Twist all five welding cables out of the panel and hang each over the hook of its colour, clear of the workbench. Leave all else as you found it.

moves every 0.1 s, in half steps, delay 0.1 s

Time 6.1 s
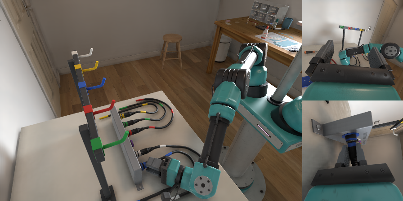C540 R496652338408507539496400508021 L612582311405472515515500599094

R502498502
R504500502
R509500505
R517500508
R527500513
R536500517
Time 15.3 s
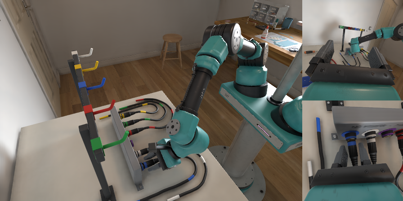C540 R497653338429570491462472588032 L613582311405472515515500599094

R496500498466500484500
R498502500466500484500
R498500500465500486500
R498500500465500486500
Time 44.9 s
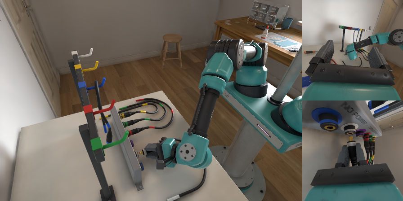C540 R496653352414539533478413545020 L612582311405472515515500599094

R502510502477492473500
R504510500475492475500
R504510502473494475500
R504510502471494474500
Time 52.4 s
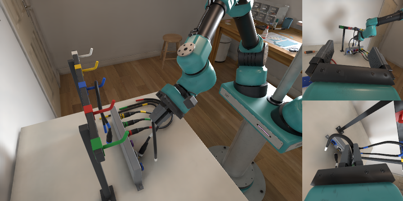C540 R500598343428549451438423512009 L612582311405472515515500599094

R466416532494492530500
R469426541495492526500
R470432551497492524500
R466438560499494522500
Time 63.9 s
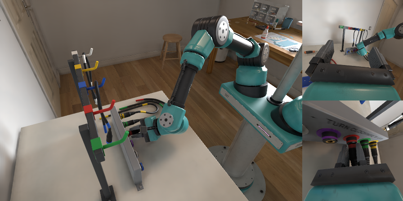C540 R479652375411542514474425561021 L612582311405472515515500599094

R512496503537498515500
R512496503537498515500
R512496503537500513500
R512496503537500515500
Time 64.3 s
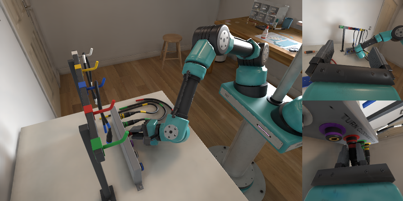C540 R479652374407528523483409539021 L612582311405472515515500599094

R512496503537498515500
R506498501537500515500
R506498501533500514500
R504498500521500509500
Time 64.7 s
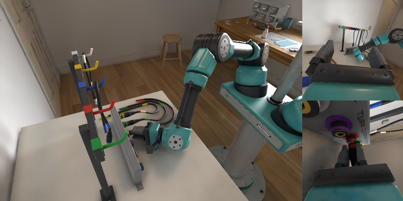C540 R480652375404511527492401514021 L612582311405472515515500599094

R504498502
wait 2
R506498501502502502500
R510498501
R514498502
R518498504
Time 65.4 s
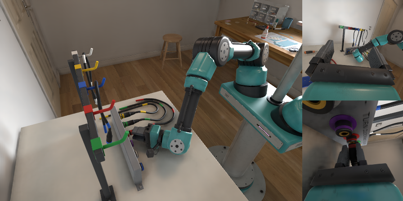C540 R480652374404507528495400507021 L612582311405472515515500599094

R525498507
R531498510
R533498510
hold
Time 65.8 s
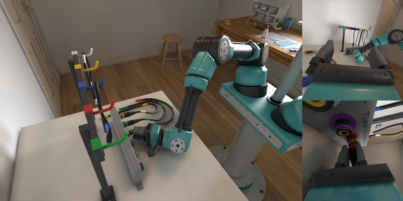C540 R481652375403507525495400506021 L612582311405472515515500599094

R531498508500508502500
L500500500
R500502500
hold
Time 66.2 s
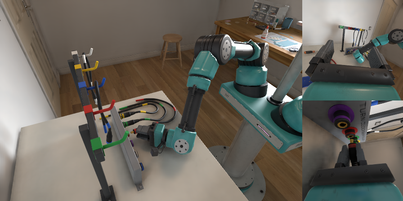C540 R485652376404506529496400507021 L612582311405472515515500599094

hold
R500500500498500498500
R500504500487500492500
R500506500473500487500
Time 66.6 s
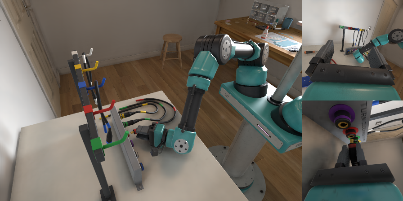C540 R485652376405509528494401511021 L612582311405472515515500599094

R502506500468500484500
R502506500468502482500
R500506500466502482500
R500508500466504484500
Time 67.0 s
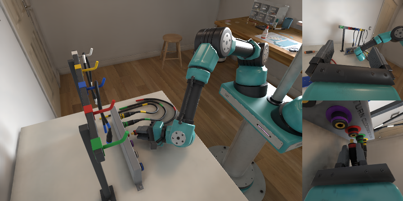C540 R485654376407528525482408535021 L612582311405472515515500599094

R502506500466504484500
R502506500468506484500
R502504500466506484500
R502508498465506486500
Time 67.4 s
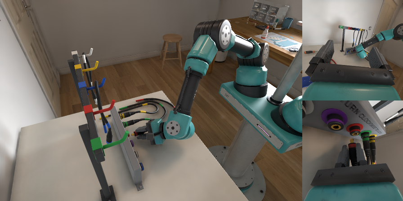C540 R485655376412542520475420555021 L612582311405472515515500599094

R502506498467508486500
R502506498468510484500
R502504500468510484500
R502504500467510486500
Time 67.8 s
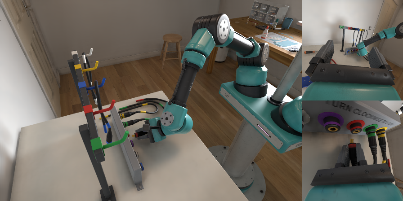C540 R486656375419557512471443577021 L612582311405472515515500599094

R502506498467510486500
R502506498467510486500
R502506500467512486500
R504506500467512486500
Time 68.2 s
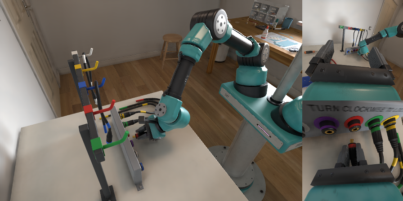C540 R486658375425566504473463589021 L612582311405472515515500599094

R504508498468512484500
R502508498468512484500
R502514498470514484500
R502516496474514485511
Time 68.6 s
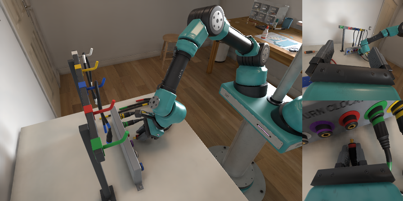C540 R487660375434575493480492598021 L612582311405472515515500599094

R500512498483508492500
hold
hold
hold
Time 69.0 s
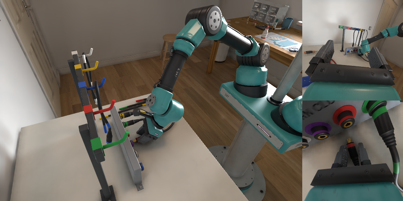C540 R487661374437577489484500599032 L612582311405472515515500599094

hold
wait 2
R500502500
hold
hold
